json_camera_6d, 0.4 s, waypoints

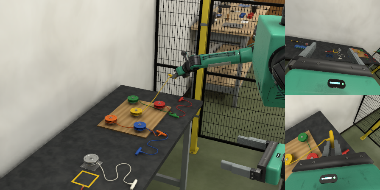R 203 -117 2240, -49 35 80, 77 -26 58, 13. L 235 146 915, -84 -18 51, 54 -41 74, 110. Base. Camera 1020, 2 -91 -42
{"right": {"position": [0.203, -0.117, 2.240], "rotation": [-0.408, -0.902, 0.140, 0.772, -0.260, 0.580], "gripper": 0.013}, "left": {"position": [0.235, 0.146, 0.915], "rotation": [-0.083, -0.893, -0.443, 0.535, -0.415, 0.736], "gripper": 0.110}, "base": [0.000, 0.000, 0.000]}

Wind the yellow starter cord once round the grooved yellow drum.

{"right": {"position": [0.121, -0.125, 2.292], "rotation": [-0.422, -0.897, 0.134, 0.753, -0.264, 0.602], "gripper": 0.000}, "left": {"position": [0.234, 0.146, 0.915], "rotation": [-0.082, -0.893, -0.443, 0.535, -0.415, 0.736], "gripper": 0.110}, "base": [0.000, 0.000, 0.000]}
